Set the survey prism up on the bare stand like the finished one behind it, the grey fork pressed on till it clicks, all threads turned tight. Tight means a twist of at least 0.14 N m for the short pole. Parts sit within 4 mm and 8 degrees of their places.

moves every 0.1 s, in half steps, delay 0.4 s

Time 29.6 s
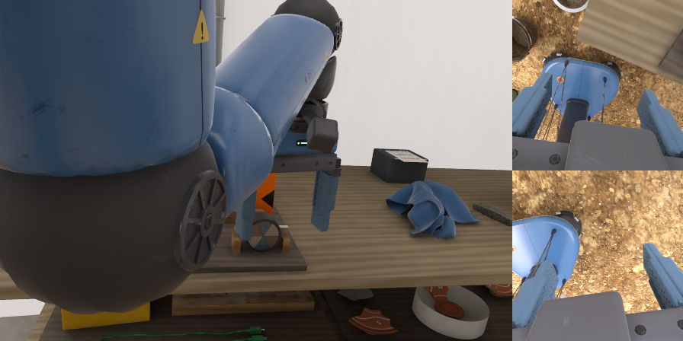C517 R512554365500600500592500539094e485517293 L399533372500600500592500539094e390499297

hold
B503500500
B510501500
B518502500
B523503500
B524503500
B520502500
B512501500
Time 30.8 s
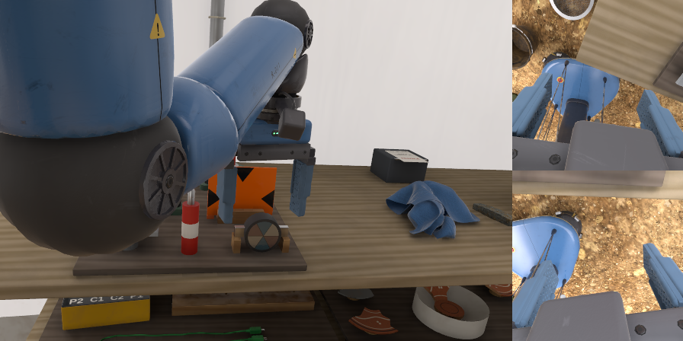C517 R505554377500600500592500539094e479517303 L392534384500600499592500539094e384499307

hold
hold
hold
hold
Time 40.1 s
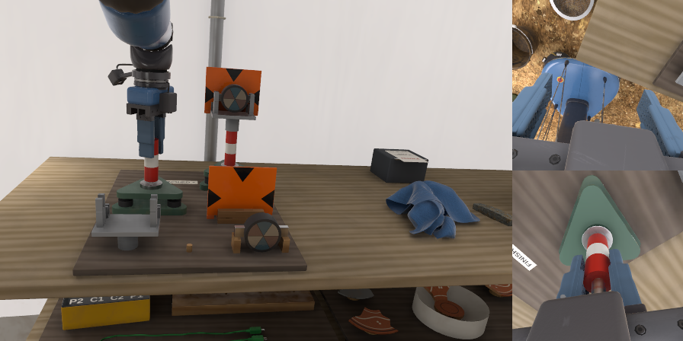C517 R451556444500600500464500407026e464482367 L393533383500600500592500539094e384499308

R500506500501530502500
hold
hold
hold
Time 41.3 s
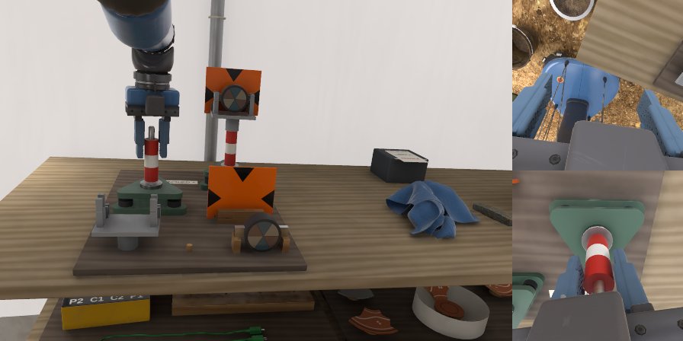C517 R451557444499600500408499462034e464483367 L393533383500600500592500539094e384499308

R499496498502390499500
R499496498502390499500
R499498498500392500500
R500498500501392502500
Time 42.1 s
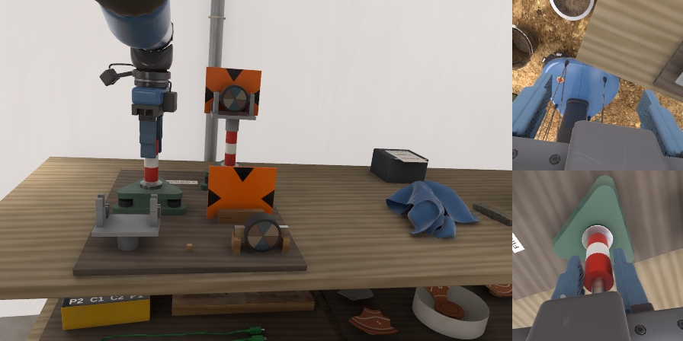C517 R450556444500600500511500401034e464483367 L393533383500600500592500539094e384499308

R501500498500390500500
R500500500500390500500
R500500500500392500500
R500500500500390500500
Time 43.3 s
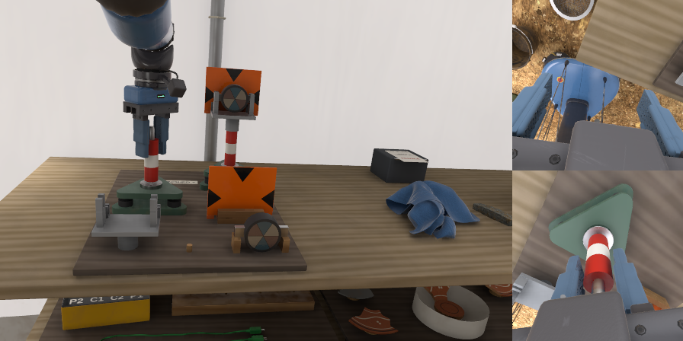C517 R450556444499600499550501587034e464483367 L393533383500600500592500539094e384499308

R500500500502390499500
R500500500502392501500
R500498500501398502485
R500498500500434500500
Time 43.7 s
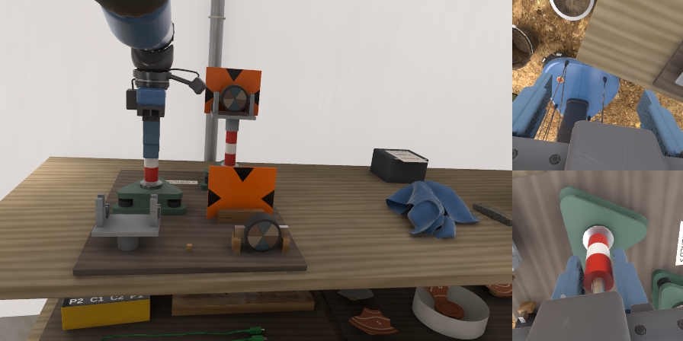C517 R451556444499600499469500595034e464483367 L393533383500600500592500539094e384499308

R500500500500472500500
R500500500500492500500
R500498500500506500500
R499498498500546500500
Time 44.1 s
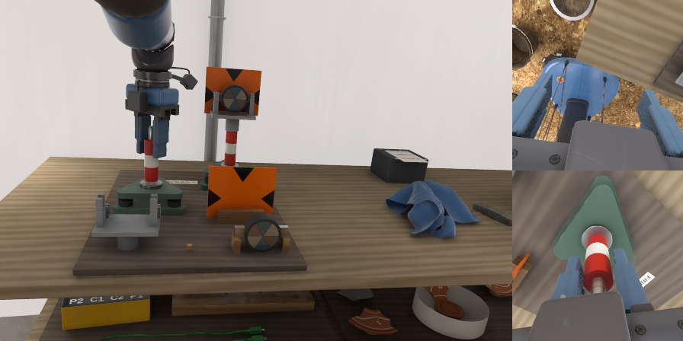C517 R451556444499600500412499547034e464483367 L393533383500600500592500539094e384499308

R499498498500588500500
R500498500500606500500
R500498500499610498504 L499498498
R500498500498610499500
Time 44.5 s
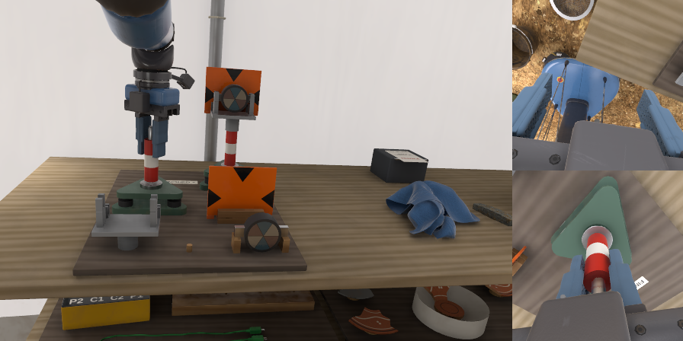C517 R451556444499600500412499547026e464483367 L393533383500600500592500539094e384499308

R500498500498608501500
R500498500498610501500
R500498500498610501500
R498498501498610501500
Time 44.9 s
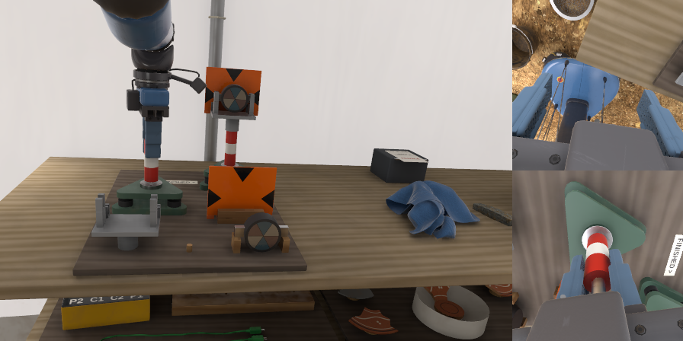C517 R451556444499600500472500596026e464483366 L393533383500600500592500539094e384499308

R498498501498610501500
R498498501498610501500
R500498500498610501500
R500498500498608501500
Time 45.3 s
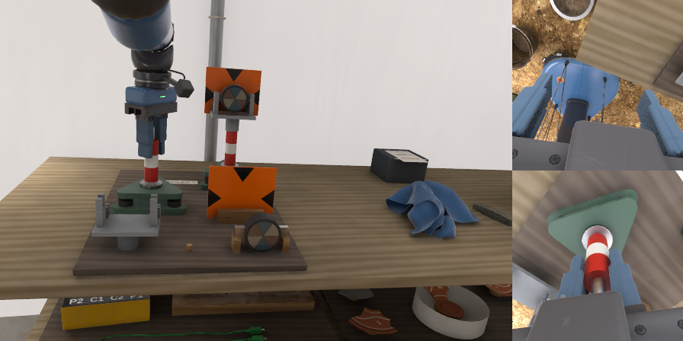C517 R451556444500600501552500585026e464484366 L393533383500600500592500539094e384499308

R500498500498608501500
R500498500499610502500
R500498500499610502500
R500498500499610502500
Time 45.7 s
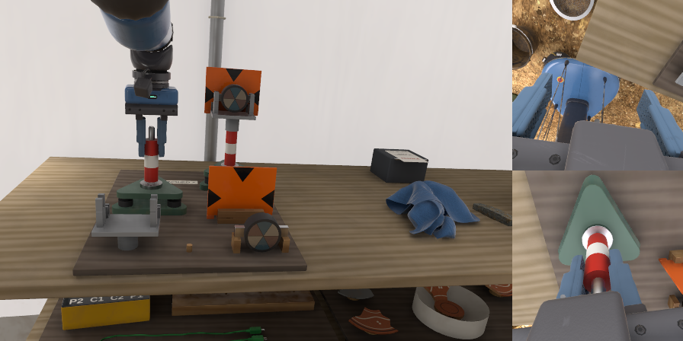C517 R451556444500600501598500518026e464484366 L393533383500600500592500539094e384499308

R500498500499610502500
R500498500499608502500
R500498500501608502500
R500498500500610500500
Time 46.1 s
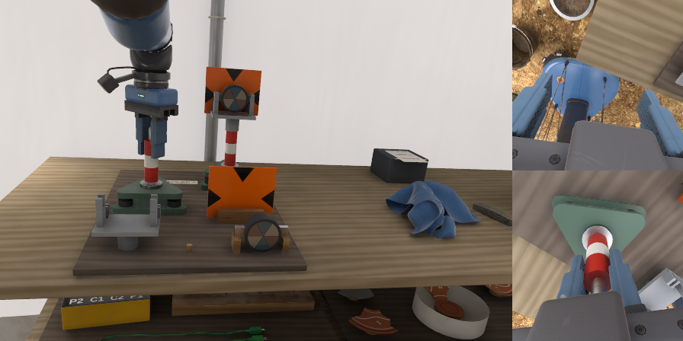C517 R451556444500600500579500439026e464484366 L393533383500600500592500539094e384499308

R500498500500610500500
R500498500500610500500
R500498500500608500500
R500498500500608500500
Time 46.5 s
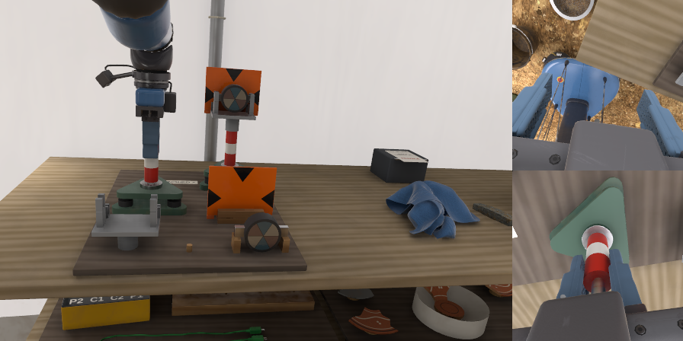C517 R450556444500600500508500400026e464483366 L393533383500600500592500539094e384499308

R500498500500602500510
R500498500500568500508
R500498500500530500500
R501500498
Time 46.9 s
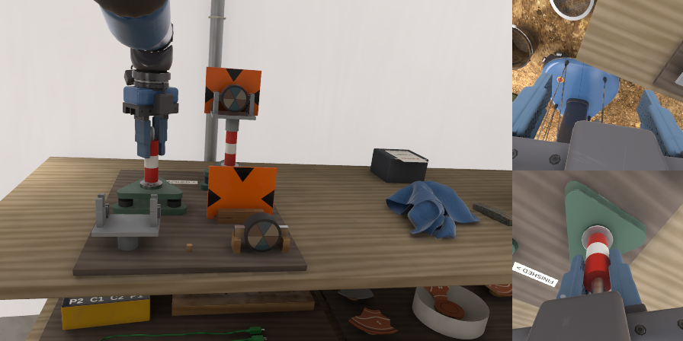C517 R450556444500600500431500427026e464483366 L393533383500600500592500539094e384499308

hold
hold
hold
hold
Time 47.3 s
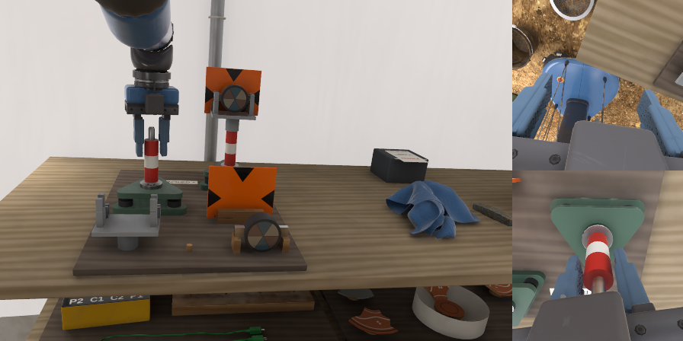C517 R450556444500600500407500462034e464483367 L393533383500600500592500539094e384499308

hold
R500498500500454500500
R500498500501408502500
R500500500501392502500
R499500498500390500500
R500498500500390500500
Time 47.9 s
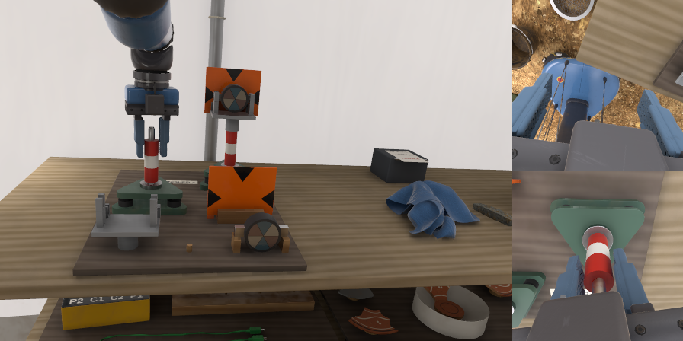C517 R451556444500600500409500458034e464483366 L393533383500600500592500539094e384499308

R500498500500390500500
R500500500502390499500
R499500498502392499500
R499500498500392500500
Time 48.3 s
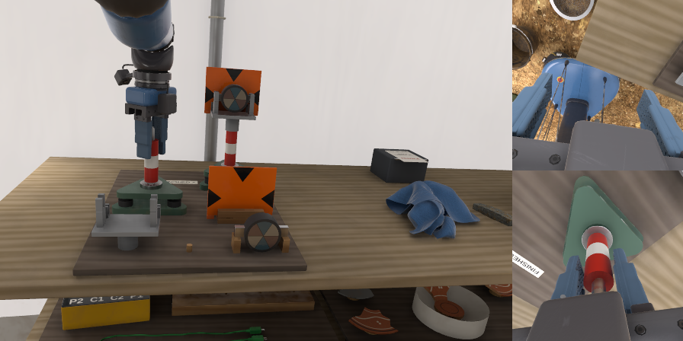C517 R450556444499600500469499405034e464483367 L393533383500600500592500539094e384499308

R500498500500390500500
R500498500501390502500
R500500500500392500500
R502500499500392500500
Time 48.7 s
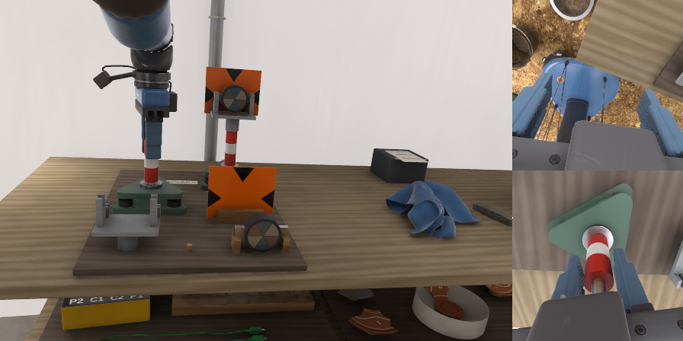C517 R450556444500600500550500413034e464483366 L393533383500600500592500539094e384499308

R499498498500390500500
R499498498500390500500
R500500500500390500500
R500500500502390501500
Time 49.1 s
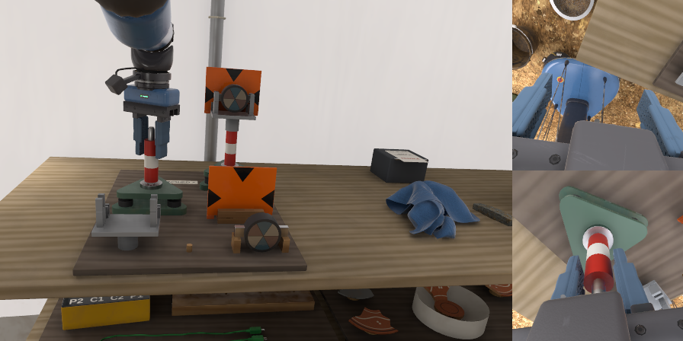C517 R450556444500600500598500479034e464483367 L393533383500600500592500539094e384499308

R500498500502392501500
R502498499500392500500
R500498500500390500500
R500500500502390499500
